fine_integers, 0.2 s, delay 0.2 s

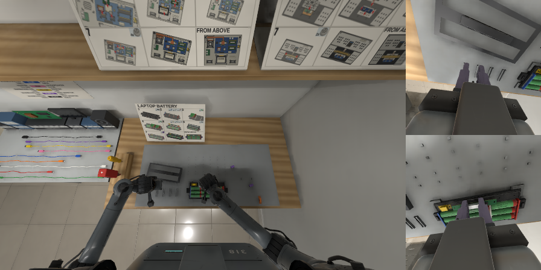R 239 -23 49, 0 0 -100, 0 -100 0, 25. L 227 272 74, 0 0 -100, 1 -100 0, 22. Base. Head 0 69. Camera 216 0 947, 36 0 -93, 0 -100 0
23929,-2257,4944,31397,43,21,2485,22673,27223,7441,31416,108,11,2192,0,0,0,16,12005

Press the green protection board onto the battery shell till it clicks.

23912,-2185,3857,31398,144,18,0,22671,27232,7446,31416,108,11,2192,-5,-5,0,3,12001
